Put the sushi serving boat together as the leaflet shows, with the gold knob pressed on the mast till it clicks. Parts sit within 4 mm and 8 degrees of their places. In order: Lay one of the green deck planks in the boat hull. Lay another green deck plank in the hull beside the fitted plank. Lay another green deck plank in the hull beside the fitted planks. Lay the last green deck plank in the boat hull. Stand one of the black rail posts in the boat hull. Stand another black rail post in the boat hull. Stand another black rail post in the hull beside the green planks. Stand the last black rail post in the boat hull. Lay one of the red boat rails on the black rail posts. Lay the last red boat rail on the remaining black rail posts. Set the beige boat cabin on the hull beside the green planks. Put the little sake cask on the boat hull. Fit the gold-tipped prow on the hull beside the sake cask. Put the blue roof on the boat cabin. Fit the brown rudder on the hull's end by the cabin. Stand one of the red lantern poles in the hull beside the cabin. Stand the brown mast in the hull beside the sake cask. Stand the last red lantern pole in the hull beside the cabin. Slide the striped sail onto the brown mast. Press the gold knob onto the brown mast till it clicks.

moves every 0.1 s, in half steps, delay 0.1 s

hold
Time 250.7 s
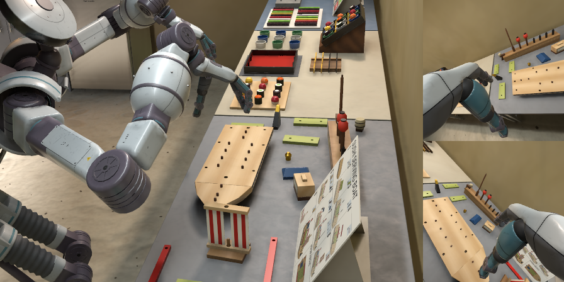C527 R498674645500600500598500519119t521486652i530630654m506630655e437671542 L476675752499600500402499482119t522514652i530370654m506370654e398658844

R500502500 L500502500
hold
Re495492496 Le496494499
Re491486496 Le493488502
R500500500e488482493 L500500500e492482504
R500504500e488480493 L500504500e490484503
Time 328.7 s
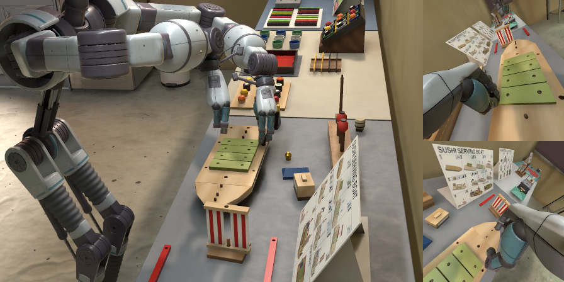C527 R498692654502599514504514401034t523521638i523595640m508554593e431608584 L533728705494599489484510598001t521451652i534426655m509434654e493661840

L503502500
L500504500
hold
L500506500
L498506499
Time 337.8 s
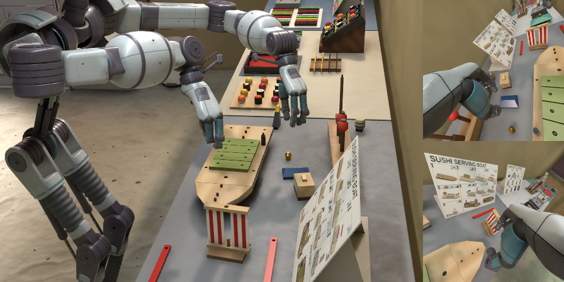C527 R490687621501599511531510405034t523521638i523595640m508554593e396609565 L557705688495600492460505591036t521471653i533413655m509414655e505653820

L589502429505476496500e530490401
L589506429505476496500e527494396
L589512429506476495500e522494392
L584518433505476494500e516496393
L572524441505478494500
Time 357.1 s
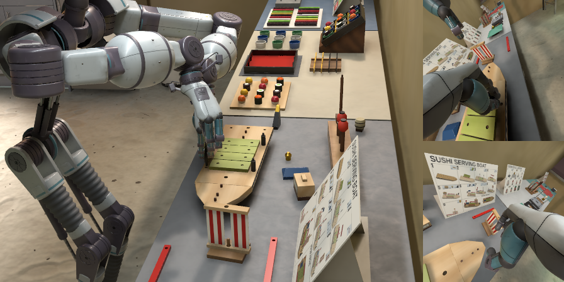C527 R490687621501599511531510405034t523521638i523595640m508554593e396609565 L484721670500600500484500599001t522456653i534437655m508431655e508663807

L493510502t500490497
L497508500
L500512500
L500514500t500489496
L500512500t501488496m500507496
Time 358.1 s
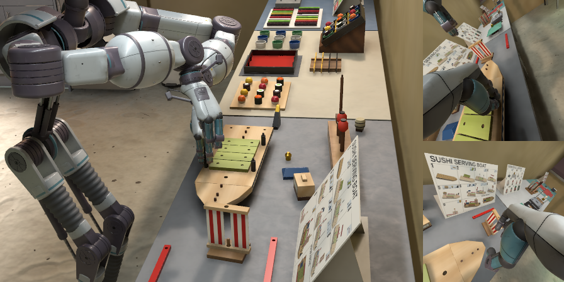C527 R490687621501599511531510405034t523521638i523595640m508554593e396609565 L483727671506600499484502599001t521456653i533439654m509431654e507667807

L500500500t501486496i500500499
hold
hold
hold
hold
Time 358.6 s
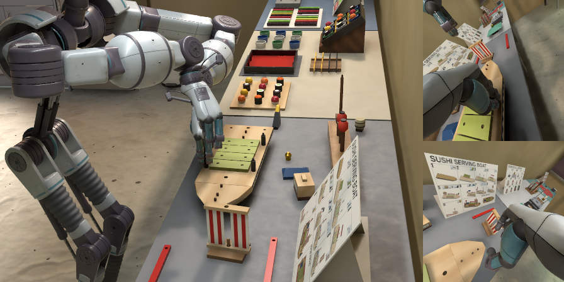C527 R490687621501599511531510405034t523521638i523595640m508554593e396609565 L483727671506600499484502599001t521456653i534439654m509431654e507667808

hold
R498500499 L502500501t501487496i500497501
R490500490500496500500 Lt501494498i500499500m499504498
R478500479498492499500 Lt500501500m500501500
R460500463498488499500 Lm501500500
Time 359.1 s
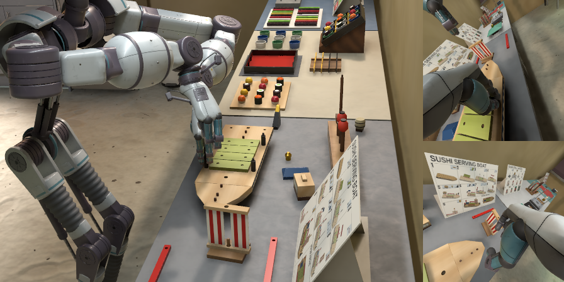C527 R488687619501599511533510406034t523521638i523595640m508554593e394610565 L483727671506600499484502599001t521456653i534439654m509430654e507666808

R445500453498486499500 Li500498501m500499500
R432500440498482499500 L500500500t500499500i501495502
R425498433496478499500 L500498500t500500499i501493502m500498499
R428498435496478499500e367536482 Lt501505499i501492500m500495499
R439500445497482498500e385532491 L498496499t501509500i501486500m500491499
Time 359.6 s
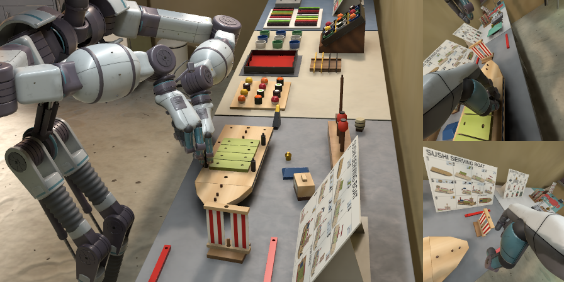C527 R473687605500600508547507412034t523521638i523595640m508554593e369616558 L483727671506600499484502599007t520459653i534436655m509427654e507666808

R458502462498488499500 L500486500t501511500i500482499m500489500
R472502477500492500500 L502474501t500510501i499484500m500490501
R487498488 L506450499500498500500t500507501i499489500m500493501
R493500492499498502500 L510434497500496500500t500503500i500495500m500497500
L535428489502490501500t501500500
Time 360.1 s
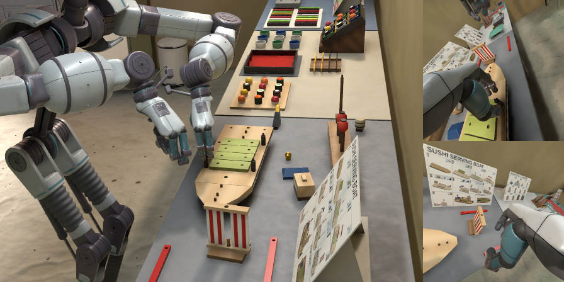C527 R464687598500600507555506417034t523521638i523595640m508554593e349622557 L483719671506600498483503599038t521473654i533414655m509413655e507663808

L567436480500486503500t500498500
L593452471500484503500e514466481
R501500498 L602470468499484502500e513474479
L609482466499484502500e510484475
L611488467499482502500e508490471
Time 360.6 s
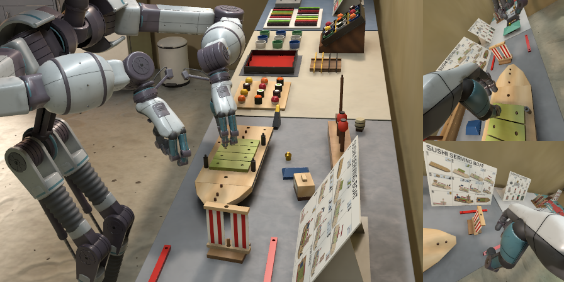C527 R464687597500600507555506417034t523521638i523595640m508554593e349623557 L503706664504600499471502596037t521471653i534413655m509413654e510655804

L608494467500482500500e508494469
L608498467500484500500e507498463
R500502500 L609500466498484499500e507498460
L611502467498482499500e506498458
L609502466498482499500e507498453
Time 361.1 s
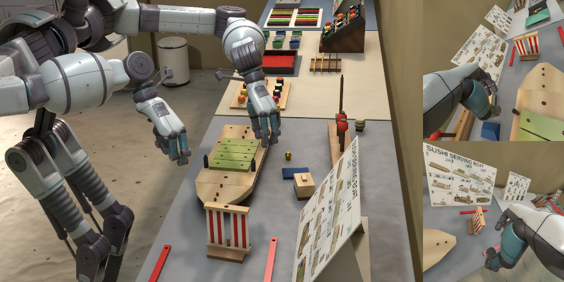C527 R464687597500600507555506417034t523521638i523595640m508554593e349623557 L532705656502600500457501590037t521471653i534413655m509413654e513653795

L611502467500482500500e508498449
L609504466500484500500e507500443
L609502466498484499500e505498439
L609504466498482499500e501496434
L608508467500482500500e500498426
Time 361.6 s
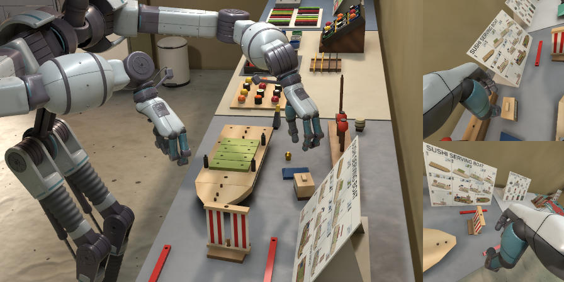C527 R464687597500600507555506417034t523521638i523595640m508554593e349623557 L560705647501600500444500583037t521471653i534413655m509413654e514652780

L608514467500484500500e498502422
L604518470498484499500e495504419
L590524472500484497500e492504422
L571530478500488497500
L541536488500492497500
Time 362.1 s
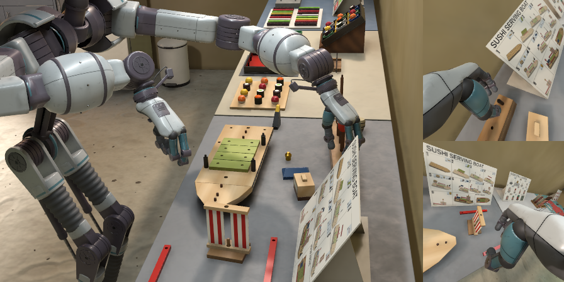C527 R464687597500600507555506417034t523521638i523595640m508554593e349623557 L586709639498600500433499574037t521471653i534413655m509413654e513651760

L518528496
L503520500500498497500
L500514500
L501506498
L501504498501500498500
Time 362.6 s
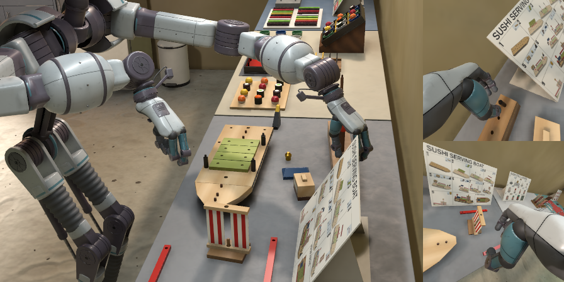C527 R464687597500600507555506417034t523521638i523595640m508554593e349623557 L590715638499600500431500572037t521471653i534413655m509413654e512655754

hold
hold
hold
L497508500t500497500i500502500m500501500
L498516499t500494500i500505500m500504500
L498528499i500505500m500504500
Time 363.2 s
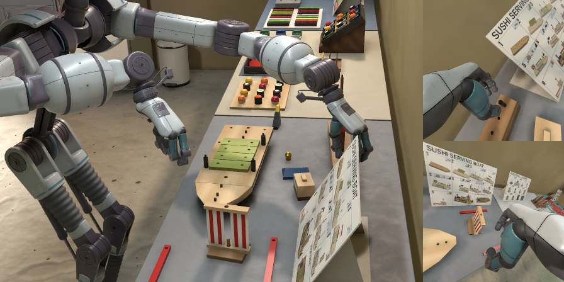C527 R464687597500600507555506417034t523521638i523595640m508554593e349623557 L590715638500600500431500572036t521470653i534414655m509413654e512655753

L498534499t500495500i500505500m500505500
L498540499t500496500i500505500m500505500
L500538500t500495500i500505500m500505500
L502530501t500495500i500505500m500505500
L500524500t500495500i500505500m500505500e498504496
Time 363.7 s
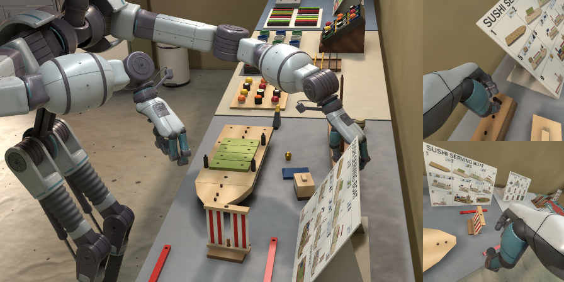C527 R464687597500600507555506417034t523521638i523595640m508554593e349623557 L589724638499600500431499572020t522462654i534422655m509421654e511659752

Lt500495500i500505500m500505500
L500502500t500495500i500506500m500505500
Lt500495500i500506500m500505500
Lt500500499i500501499m500505500
Lt500497499i499503499m500501500
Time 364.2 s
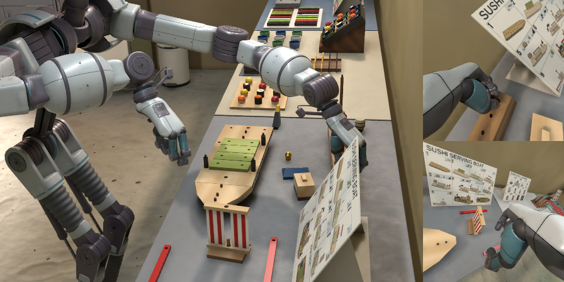C527 R464687597500600507555506417034t523521638i523595640m508554593e349623557 L590727638500600500431500572006t521456654i534429655m509429655e510660752

Lt501490497i499505498m499502498
Lt501487497i499506499m499503498
Li499506498
Lt501491497m500504498
hold
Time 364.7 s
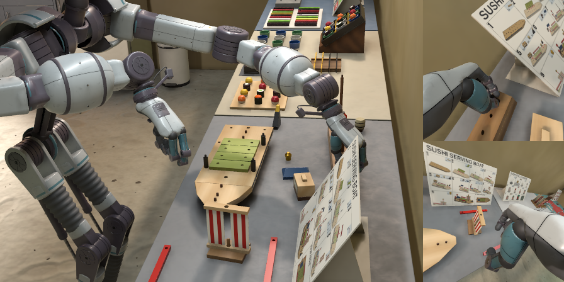C527 R464687597500600507555506417034t523521638i523595640m508554593e349623557 L589727638500600500431500572003t522453653i534431655m509429654e510660752

hold
L500486500
L497472500
L492452507500502500500
L481446516500506500500
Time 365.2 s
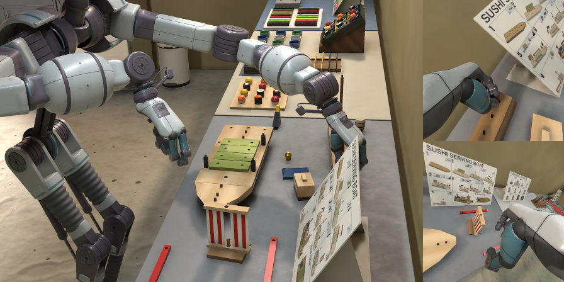C527 R464687597500600507555506417034t523521638i523595640m508554593e349623557 L589724638500600500431500572003t522453653i534431655m509429654e511659753

L458448537500510500500t500490497
L435462554500514500500t501489497i498506498m500505498e514486599
L423476568500514503500t501488496m500506498e509490610
L418482569500516503500t501487496i498507498e503496608
L415492569500516503500m499506497e496502604
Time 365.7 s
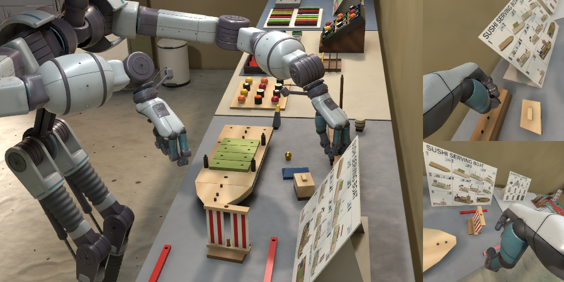C527 R464687597500600507555506417034t523521638i523595640m508554593e349623557 L577713648501600500437500578002t521453653i534431655m509429654e514655772

L415498569500516503500e492504599
L416498567500516503500e488500595
L415500569502516504500e486500591
L414500571502516504500e482500589
L414502571500514503500e479500586
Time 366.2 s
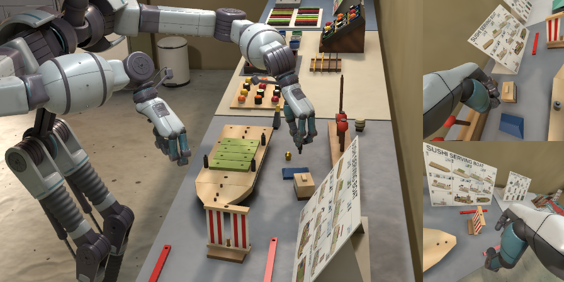C527 R464687597500600507555506417034t523521638i523595640m508554593e349623557 L555712666501600500449501586002t521453653i534431655m508430654e512655798

L416500570500514503500e476498584
L415502569500516503500e473496582
L415502569502516504500e471496580
L415502569502516504500e469492579
L416502570502516504500
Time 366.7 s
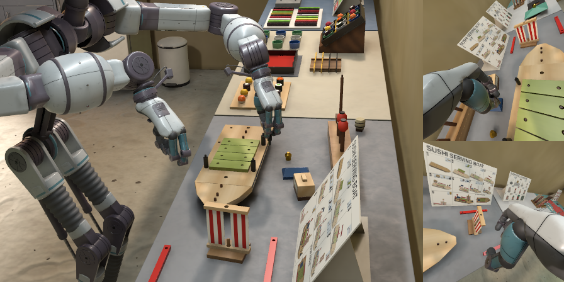C527 R464687597500600507555506417034t523521638i523595640m508554593e349623557 L533711684501600500460501592002t521453653i534431655m508430654e505655820

L416502570500516503500
L415504569500516503500
L415508569500516503500
L416512567500516503500e455490571
L420518565500514503500e454488566
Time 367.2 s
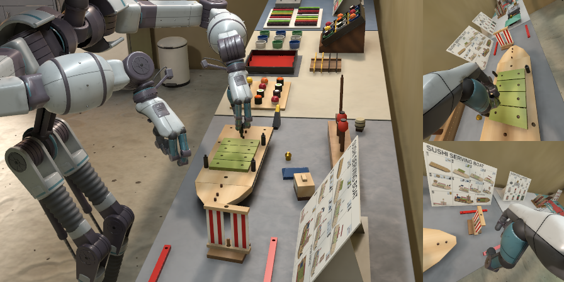C527 R464687597500600507555506417034t523521638i523595640m508554593e349623557 L511712702501600500474500596002t521453653i534431655m508430654e495654840

L431524556500512503500
L447530543500510503500
L470532525500508503500
L487528511t500490497m500505498
L499520502502502501500t500492498i499505498m501504499
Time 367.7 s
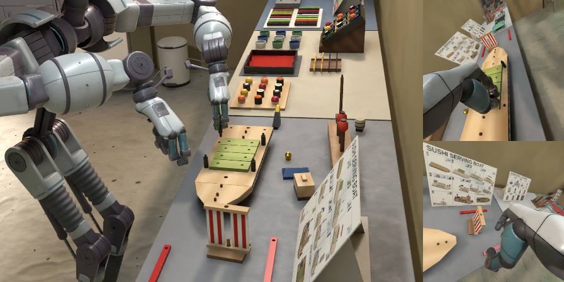C527 R464687597500600507555506417034t523521638i523595640m508554593e349623557 L496718714500600499483501599002t521453653i534431655m508430654e485653853

L500512500
Lm500504498
L500502500t500491497
hold
hold
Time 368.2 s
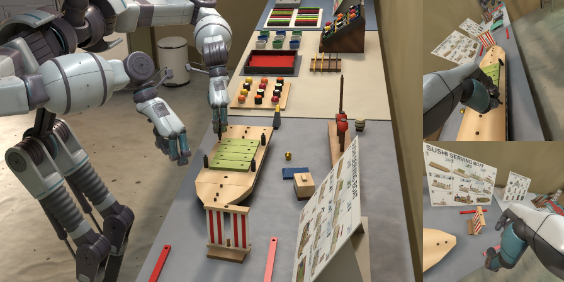C527 R464687597500600507555506417034t523521638i523595640m508554593e349623557 L496721715500600500484500599003t521454653i534431655m509429654e485654853

hold
L497502500
L494506501498500499500
L493508502497500498500
L496510502
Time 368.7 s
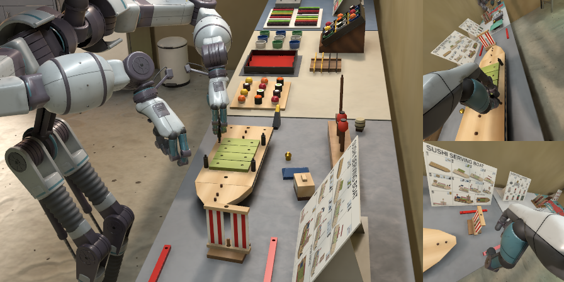C527 R464687597500600507555506417034t523521638i523595640m508554593e349623557 L495722715500600500484500599002t521453653i534431655m509429654e485654853

L500512500
L501514498
L500512500
L500512500
L500512500
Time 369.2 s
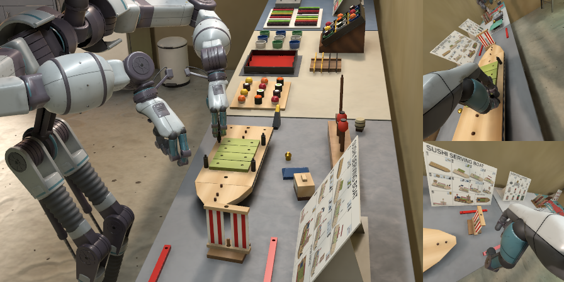C527 R464687597500600507555506417034t523521638i523595640m508554593e349623557 L495725715501600499484501599002t521453653i534431655m509429654e484656854

L500512500
L500512500
L500512500
Lt501491497i499505498
L500500500t501489497i499506498m500505498
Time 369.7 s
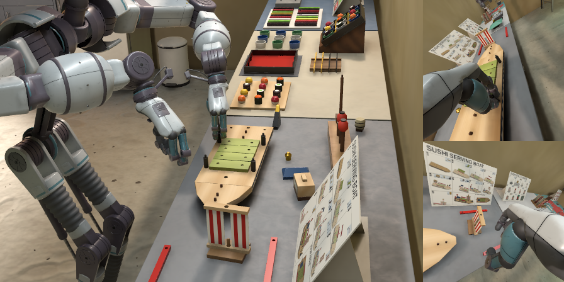C527 R464687597500600507555506417034t523521638i523595640m508554593e349623557 L495727715501600499484502599002t521454653i534432654m509430654e484657853

hold
hold
hold
hold
hold
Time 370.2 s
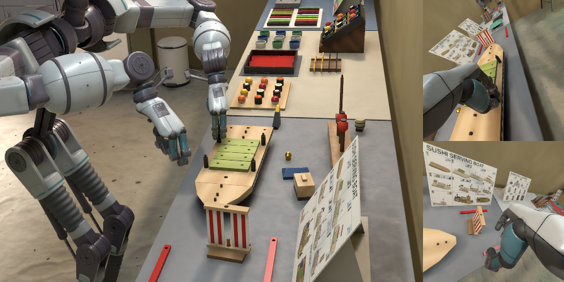C527 R464687597500600507555506417034t523521638i523595640m508554593e349623557 L495727715501600499484501599002t521453653i534432654m509430654e484657853

R495500486500496500500t501503495i501497495 L500500500t501493498i499503499m500503499
R490500473500492500500t501506495i501494495 Lt500499500i500501500m500501500
R483502455498486499500t501509496i502492497 Lt500501500i500499500m500499500
R476508441498480499500t500509499i501496500
R471516424498476499500i501495500 L500500500t500501500i500499500m500499500
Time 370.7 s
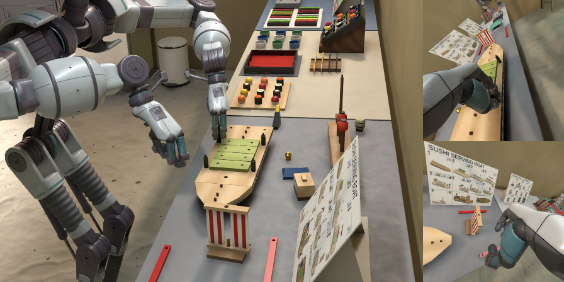C527 R461687591499600506561505421023t524528634i525588635m508554593e342626558 L495727715501600499484501599005t521455654i535431655m509429654e484657853

R468526415500472497500t500494501i500499499 L500498500i500499500m500499500
R467542414498470496500t500498499i500494499m500500498 Lt500504500i500496500m500495500
R467556416497468498500t500500499i500498500m500500501 L500496500t500508500i500489500m500490500
R473572428497468498500t500504499m500500501 L500486500t500510500i499487500m500488500
R476584441497468498500t500501500i500499500m500500501 L500474500i499491500m500493500
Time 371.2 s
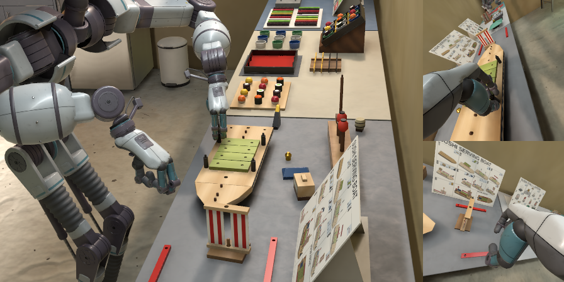C527 R454697570498600504580504440018t524530633i526583635m508554593e320636563 L495726715501600499484501599019t521461654i535423655m509421654e484657853

R481594454497468498500t501504499i501495499m500500497e467518515 L500454500500498500500i499497500m500498501
R484598464497468498500t500502500i500501500m500500499e481516509 L502434501500496500500
R490600476497470498500i500502501m500500501e496508502 L504414508502492501500m500501500
R492602484498470499500 L507402520500486503500
R496590492498474499500 L513402539499484502500
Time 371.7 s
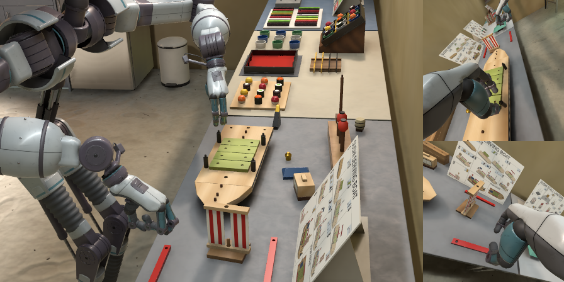C527 R450722560498600501593502464015t524533633i526583635m508554593e314639565 L495710716501600499480501598029t521466654i533417655m509417655e484652855

R498574496498478499500 L516410556500484500500
R500550500498486499500 L522426575502484501500
R499532502498492499500 L525442588502482501500
R499518502 L528460597502484501500
R499510502 L528472597502484501500
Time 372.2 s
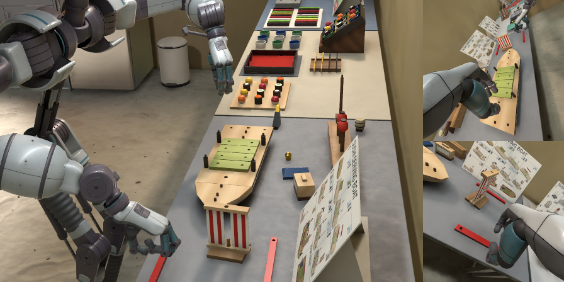C527 R449737559499600500598501478016t524533633i526583636m508554593e318639564 L500690733501600499465501594029t521466654i533417655m509417654e471641868

R500504500 L527484589502486501500
R500504500 L522492575502488501500
L517498555500492500500
L512500534500494500500
L507500518
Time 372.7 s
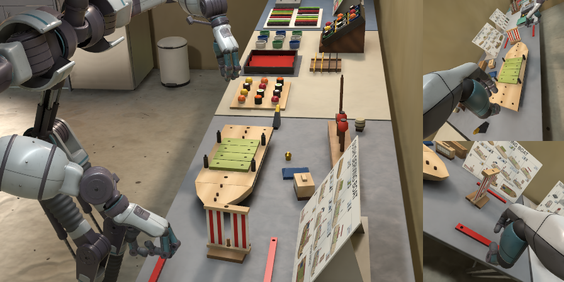C527 R449738559499600500598501478016t524533633i526583636m508554593e318638563 L506687753500600499456501590029t521466654i533417655m509417654e452635881

L503500510
hold
L502500501
hold
L500500500
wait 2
R503506500
R504516501
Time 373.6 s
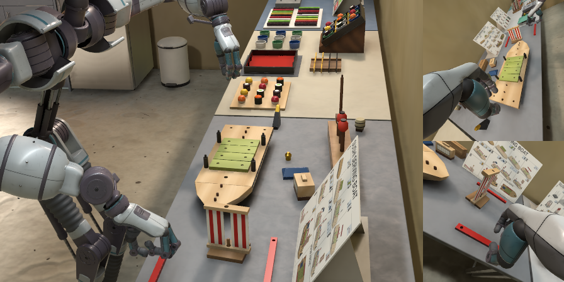C527 R449738559499600500598501478016t524533633i526583636m508554593e318638563 L506687754500600499455501589029t521466654i533417655m509417654e450635882

R504528501
R502536501
R500540500
R500538500
R500532500
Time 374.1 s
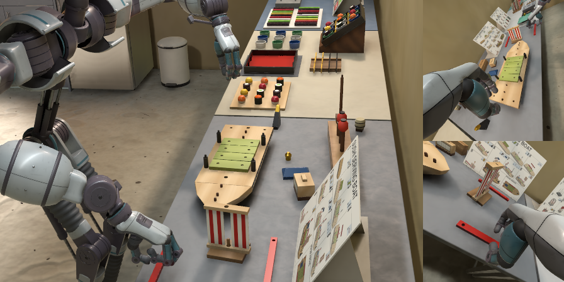C527 R450745559499600500598501478016t524533633i526583636m508554593e323638562 L506687754500600499455501589029t521466654i533417655m509417654e450635882

R500524500
hold
R500504500
hold
hold
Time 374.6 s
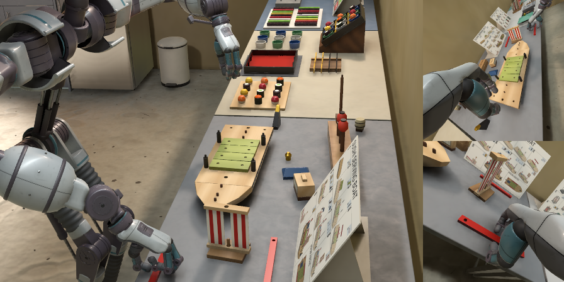C527 R450750559499600500598501478016t524533633i526583636m508554593e325638561 L506687754500600499455501589029t521466654i533417655m509417654e450635882

R501504498501498498500t500501500i500498500
R505506496t500505500i500495500
Ri500495500
Ri501495500
Ri501495500
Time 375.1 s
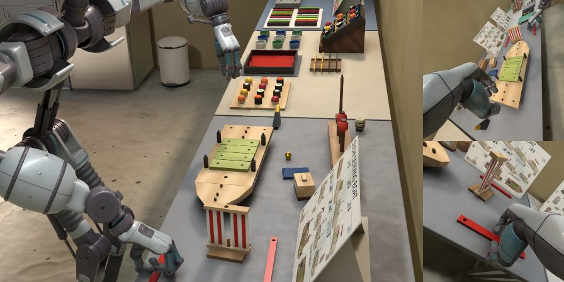C527 R451751559500600501598501479009t524537633i526579635m508554593e326638561 L506687754500600499455501589029t521466654i533417655m509417654e450635882

Rt500501500i501495500
Rt500502500i500495500 L500500500
Rt500499500i499500500
Rt500502499i500498499m500500498
R500502500t501506497i501494497m500499496
Rt501509496i502492496
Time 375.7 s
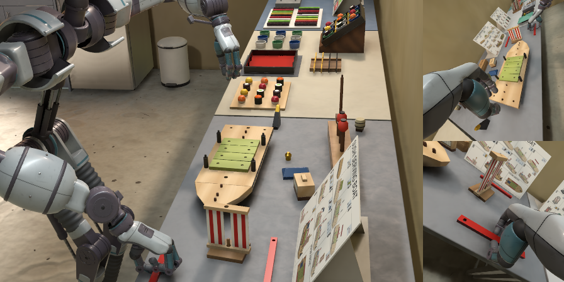C527 R450751559500600501598501479005t524538633i527574635m509554592e326638561 L506687755500600499455501589029t521466654i533417655m509417654e450635882

Rm500500496
R500498500t501509497i502491496m500500496
R500486500i501491496m500500496
R502470501m500500496
R503448502t501509497m500500496
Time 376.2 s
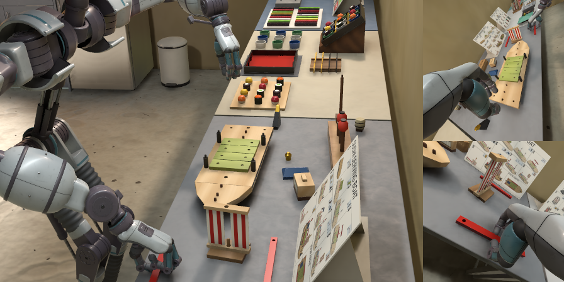C527 R451749559500600501598501479003t524539632i527573635m509554585e326638561 L506687754500600499455501589029t521466654i533417655m509417654e450635882

R504432505
R509414514m500500496
R516406526
R528406543
R536416556m500502499
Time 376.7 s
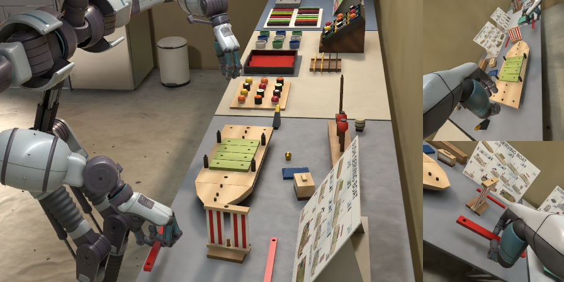C527 R453729563500600500598500479003t524540632i527573635m509554580e319638563 L506687754500600499455501589029t521466654i533417655m509417654e450635882

R545432570502502501500
R553446581
R557462589
R557476591
R558488594
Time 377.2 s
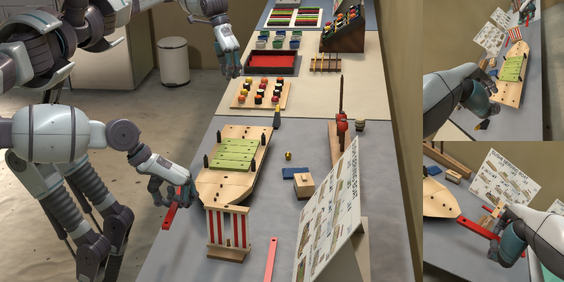C527 R465714583499600501598501478004t524540632i527573635m509556579e328635560 L506687755500600499455501589029t521466654i533417655m509417654e450635882

R558494594e598482485
R559498595500502500500e605482488
R560498594e608486492
R559502595e611490497
R559500595e616486503
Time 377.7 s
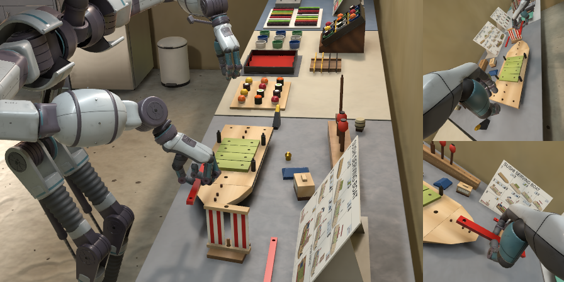C527 R480713607499600501597501477004t524540632i527573635m509556579e354631557 L506687755500600499455501589029t521466654i533417655m509417654e450634882

R559500595
R558498594
R558498594498502499500
R558500594e620494529
R559500595e618494535
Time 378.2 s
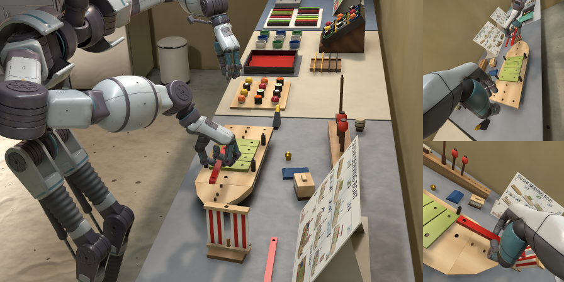C527 R496713631499600500597501476004t524540632i527573635m509556579e384630559 L506687754500600500455501589029t521466654i533417655m509417654e450635882

R559500595501500498500e614496541
R558500597
R558500594
R558502594
R558506594500502500500e603504563
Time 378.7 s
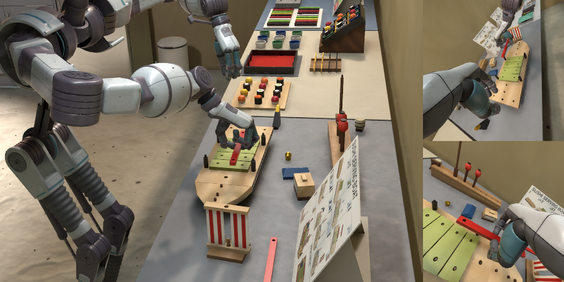C527 R511713656499600500597501476004t524540632i527573635m509556579e414629570 L506687755500600500455501589029t521466654i533417655m509417654e450634882

R556510593e599504568
R556514590
R546524576
R536528559
R520530534
